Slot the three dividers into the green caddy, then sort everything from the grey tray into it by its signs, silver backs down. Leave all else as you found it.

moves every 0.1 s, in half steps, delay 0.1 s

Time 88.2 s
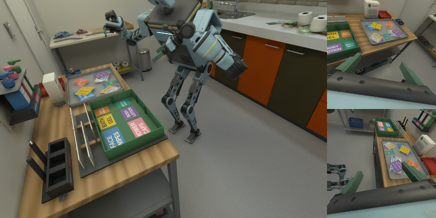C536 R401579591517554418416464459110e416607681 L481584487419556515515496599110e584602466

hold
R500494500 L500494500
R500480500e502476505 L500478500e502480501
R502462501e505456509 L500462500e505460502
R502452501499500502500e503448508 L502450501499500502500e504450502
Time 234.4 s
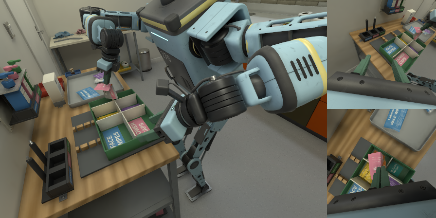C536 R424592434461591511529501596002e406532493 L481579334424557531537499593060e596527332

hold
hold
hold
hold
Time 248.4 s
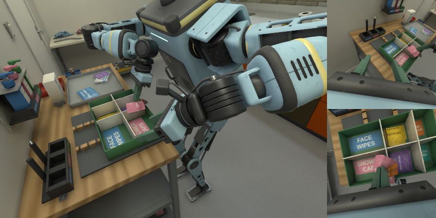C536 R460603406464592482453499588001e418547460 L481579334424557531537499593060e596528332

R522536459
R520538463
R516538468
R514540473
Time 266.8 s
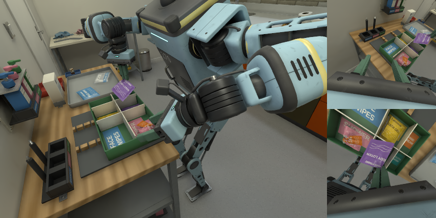C536 R449590429499600500406499533002e405543492 L481579335424557531537499593060e596528332

R494576499497520501500
R501580507497512501500e499540513
R506576516
R508566521500502500500
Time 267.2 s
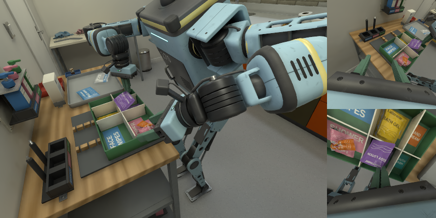C536 R448606430499600499410499543002e405551493 L481579335424557531537499593060e596528332

R511560525
R509552524
R507546518
R506536507
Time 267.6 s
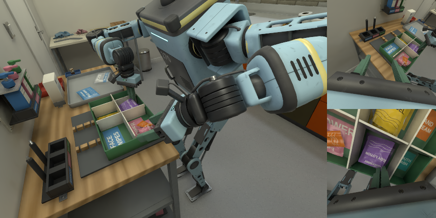C536 R450619435499600499410499544002e405560497 L481579335424557531537499593060e596528332

R504530500500500500512
R501516498
hold
hold
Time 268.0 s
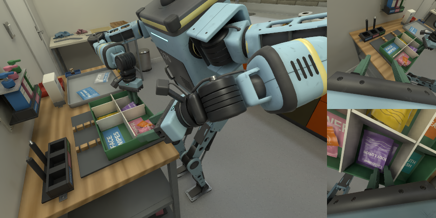C536 R451624435499600499410499544014e406564497 L481579334424557531537499593060e596528332

hold
hold
hold
R501480498
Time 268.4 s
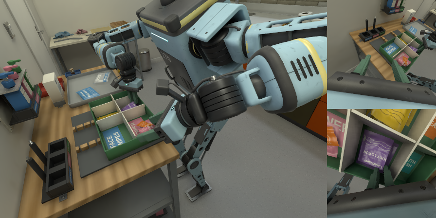C536 R451624435499600499410499544014e406564497 L481579334424557531537499593060e596528332

R501458498
R498432495
R491416492500502500508e493444495
R470432500496512505500
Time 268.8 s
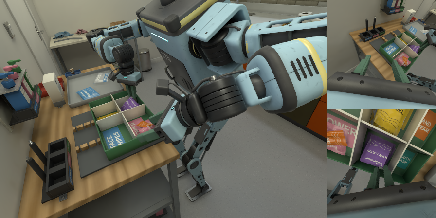C536 R450613434499600499410500544014e405559497 L481579335424557531537499593060e596528332

R444460513492522509514
R430484524489528510500
R429498528487532510509
R429502528487532510500
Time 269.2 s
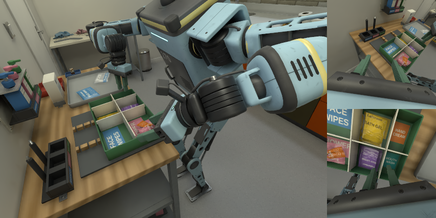C536 R438605438492599493419498559036e404551506 L481579335424557531537499593060e596528332

R429502528488532512507
R429504532488532512500
R431504538489532510505
R435504544492532509500e516498568
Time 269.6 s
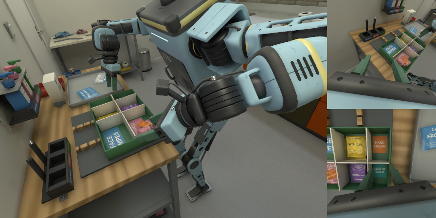C536 R422605445481597487437498577051e406552522 L481579334424557531537499593060e596528332

R439506550494534508503e518494564
R445508557494536508500
R450508565495536507500
R453508573497536503500
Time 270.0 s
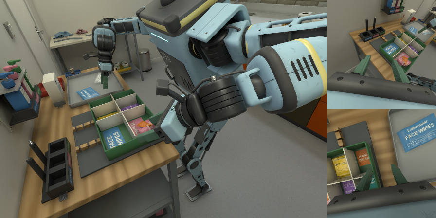C536 R409607457471595488459499591054e410552537 L481579334424557531537499593060e596528332

R459512578499536502500
R465514581499536502500
R467512581500536500500
R471512581500534496500e541490555
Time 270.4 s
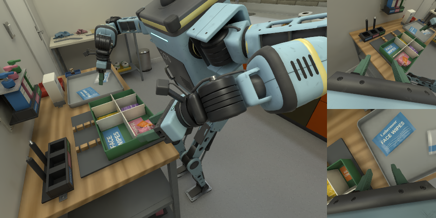C536 R401609474468595495486501599054e418553552 L481579335424557531537499593060e596528332

R472512579500534496500
R476510575499536493500
R479512574498536490500
R480510570497534488500
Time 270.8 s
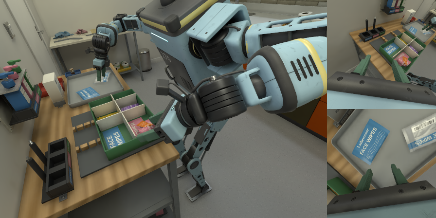C536 R395612492472596502513502599054e427552564 L481579334424557531537499593060e596528332

R485510565497532488500
R487510560495532487500
R488510558494532484500
R488508558494530484500
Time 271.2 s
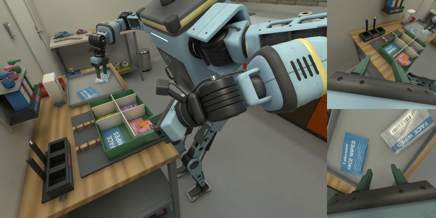C536 R392614506483599504538503592054e435551571 L481579335424557531537499593060e596528332

R489508556496530485500
R489510554496530485500
R490510548496528485500
R493516532496518489500
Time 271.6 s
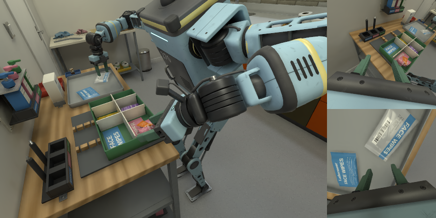C536 R389616519496600502559501581054e441550575 L481579335424557531537499593060e596528332

R497522516497508497500
hold
R502504501
hold
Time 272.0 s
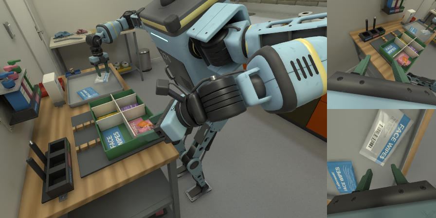C536 R389619522499600500564501577054e442550576 L481579335424557531537499593060e596528332

hold
hold
R500520500
R502538501
R502544501499498502500
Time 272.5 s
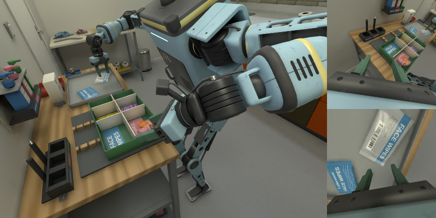C536 R389621522499600500563501577054e442550576 L481579334424557531537499593060e596528332

R500540500
R500534500
R501528498
R501520498
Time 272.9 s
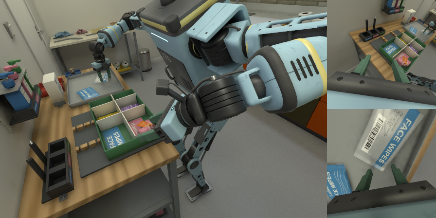C536 R389630522498600500563501578054e441552575 L481579335424557531537499593060e596528332

R500512500
R499506502
hold
hold
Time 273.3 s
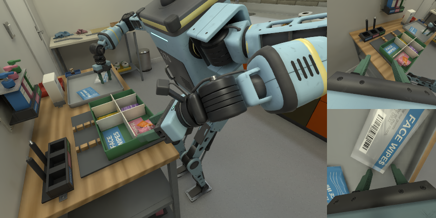C536 R389633522498600500563501578054e440553575 L481579334424557531537499593060e596528332

hold
R499502502
R501500503500500500460
R501500503500500500460
R500500500500500500460
R498498499499500502490
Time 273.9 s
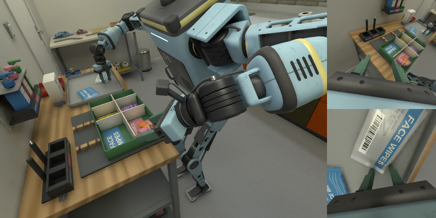C536 R389633523499600500563501578035e440553575 L481579335424557531537499593060e596528332

R498498499499500502490
R500500500500500500495
R500500500500500500495
hold
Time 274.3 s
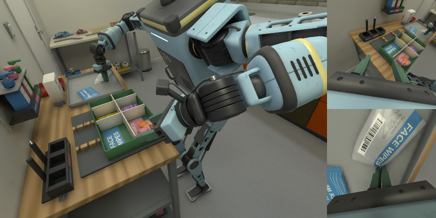C536 R389633522498600500563501578002e440553575 L481579335424557531537499593060e596528332

hold
hold
hold
hold
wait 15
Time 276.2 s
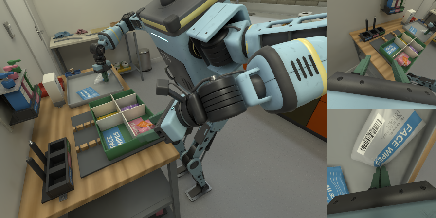C536 R389633522498600500563501578003e440553575 L481579335424557531537499593060e596528332

hold
hold
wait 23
R500498500
R500484500
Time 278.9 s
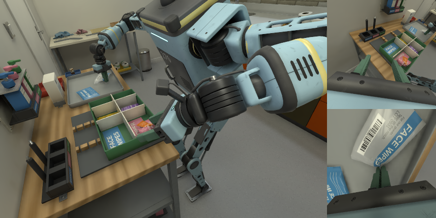C536 R389633522498600500563501578003e440553575 L481579335424557531537499593060e596528332

R500466500
R498448504
R494434508
R491422511
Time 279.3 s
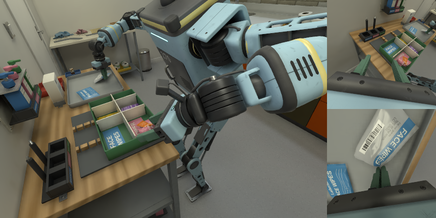C536 R389626523498600500563501578003e442551576 L481579335424557531537499593060e596528332

R490416513
R490414513
R490414513
R491414511500498500500
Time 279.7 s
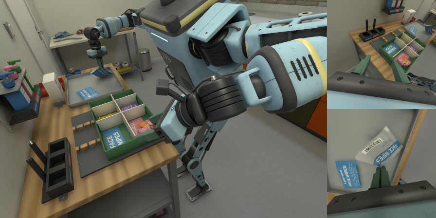C536 R387608525498600500563502578003e445548578 L481579335424557531537499593060e596528332

R495416507502494501500
R503422488504486506500
R511434470506476511500
R519454456506470511500
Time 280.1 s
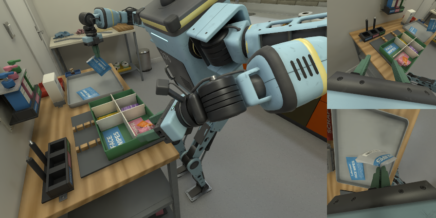C536 R386589526496600501558502581003e444547577 L481579335424557531537499593060e596528332

R524472449505466513500
R525480448507466514500
R524482445505466513500e480492487
R523482442503466512500e476490485
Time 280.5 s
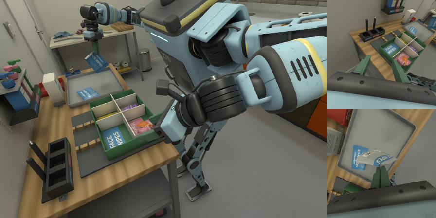C536 R391581515485599503537502593002e441546575 L481579335424557531537499593060e596528332

R521482442503466512500e475490482
R519486441504466511500e470494478
R516486437502464510500e467492475
R515488437500464509500
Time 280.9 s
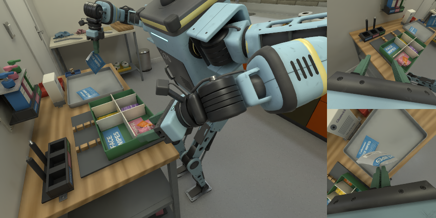C536 R396577502475597501511501599003e435544571 L481579334424557531537499593060e596528332

R514488434499466508500
R512490433499466508500
R511492430499464508500
R513494431498464505500
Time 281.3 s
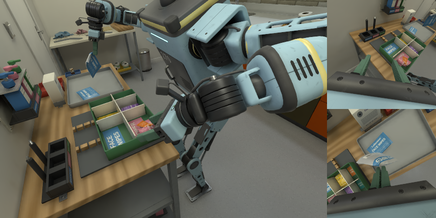C536 R399575487469595494483501599002e428543564 L481579335424557531537499593060e596528333

R516496433498464504500
R524496436499462502500
R529496439499462502500e474492460
R535496441502464501500e473488458
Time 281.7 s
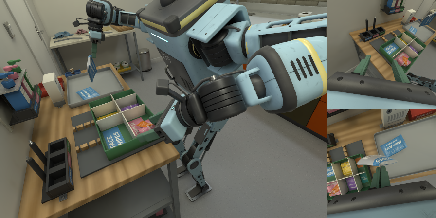C536 R402574472469594485456500590002e420542555 L481579335424557531537499593060e596528333

R541496441503464499500e471490450
R545500443502464496500e474492454
R549500447504464495500
R550500450504464495500
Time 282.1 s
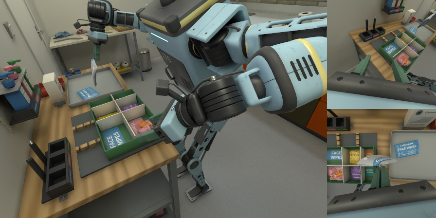C536 R411573459475594478433499574002e414540545 L481579334424557531537499593060e596528332

R550500450504464495500
R548502449507464494500
R546502450509466495500
R543502451511466496500
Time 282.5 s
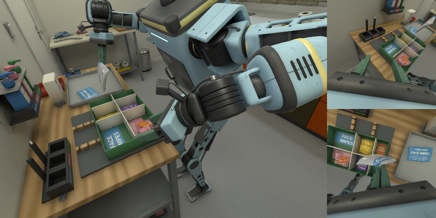C536 R422573448485596477415499553002e408538532 L481579335424557531537499593060e596528332

R541502450512466497500
R539502451512466497500
R536502452512466497500e496484424
R534502452513466499500e499484423
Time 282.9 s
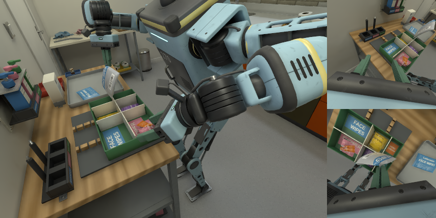C536 R431574437493598483404498528002e405537514 L481579334424557531537499593060e596528332

R532502453513466499500
R532504453514468497500
R528502456514470497500
R522502466512476499500
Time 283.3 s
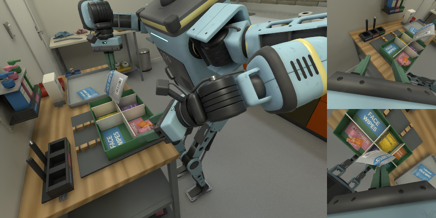C536 R439574426497600493400498503002e405535497 L481579335424557531537499593060e596528332

R517500477506484501500
R509500489502492501500
hold
hold
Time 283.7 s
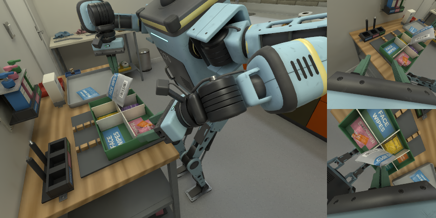C536 R442575420498600499401498489002e407534487 L481579334424557531537499593060e596528332

hold
hold
hold
hold
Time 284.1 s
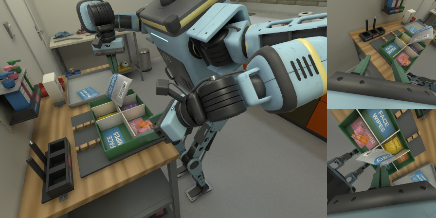C536 R442575420498600499401498489002e407534487 L481579334424557531537499593060e596528332

hold
hold
hold
hold
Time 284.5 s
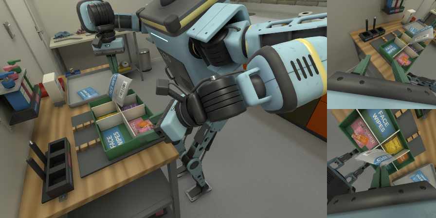C536 R442575420498600499401498489002e407534487 L481579335424557531537499593060e596528332

hold
hold
hold
hold
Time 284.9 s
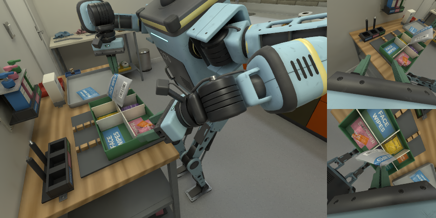C536 R442575420498600499401498489002e407534487 L481579335424557531537499593060e596528332

hold
hold
hold
hold
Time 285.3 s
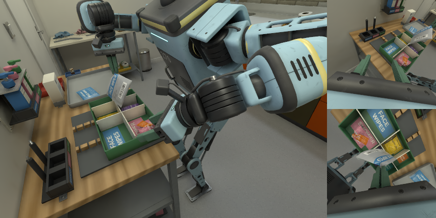C536 R442575420498600499401498489002e407534487 L481579335424557531537499593060e596528332

hold
hold
hold
hold
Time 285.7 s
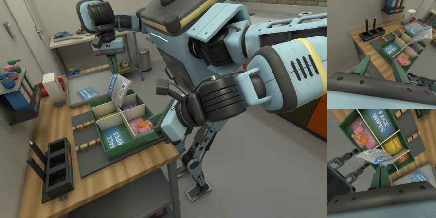C536 R442575420498600499401498489002e407534487 L481579335424557531537499593060e596528332

hold
hold
hold
hold
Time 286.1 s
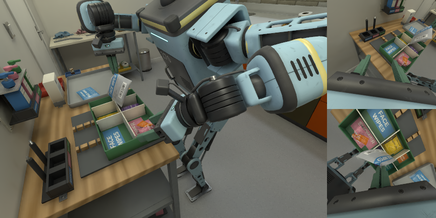C536 R442575420498600499401498489002e407534487 L481579335424557531537499593060e596528332

hold
hold
hold
hold
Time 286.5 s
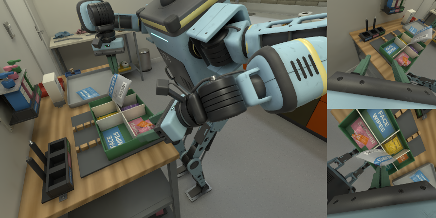C536 R442575420498600499401498489002e407534487 L481579335424557531537499593060e596528332

hold
hold
hold
hold
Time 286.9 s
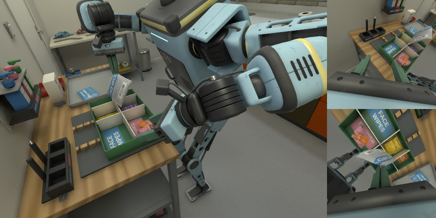C536 R442575420498600499401498489002e407534487 L481579335424557531537499593060e596528332

hold
hold
hold
hold
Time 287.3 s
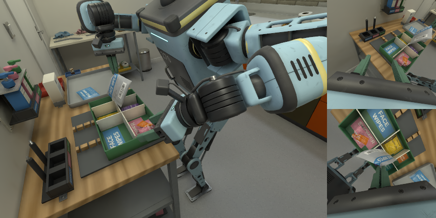C536 R442575420498600499401498489002e407534487 L481579335424557531537499593060e596528332

hold
hold
hold
hold
hold
